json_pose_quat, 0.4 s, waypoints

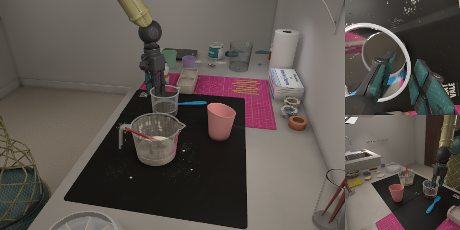R 734 -517 94, 1 -9 -100, -22 97 -9, 35. Camera 207 -1438 614, 47 72 -52, 83 -55 -1
{"arm": {"position": [0.734, -0.517, 0.094], "rotation": [0.002, -0.113, 0.993, -0.045], "gripper": 0.035}}

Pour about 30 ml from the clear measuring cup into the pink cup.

{"arm": {"position": [0.734, -0.517, 0.089], "rotation": [0.003, -0.113, 0.993, -0.046]}}
